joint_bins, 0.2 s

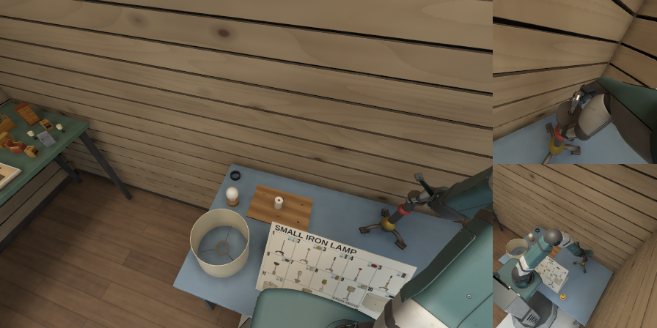R joints 27 36 117 -17 37, 588 -231 1006, 35 23 -91, 57 -82 1, 50, tips 15 13 124, 24 78 126, 6 78 126. Torso joints 742. Base. Camera 13 197 1693, 60 20 -78, 32 -95 0

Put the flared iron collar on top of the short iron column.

128 131 127 126 128 94 128 128 128 128 128 128 128 128 128 128 128 128 128
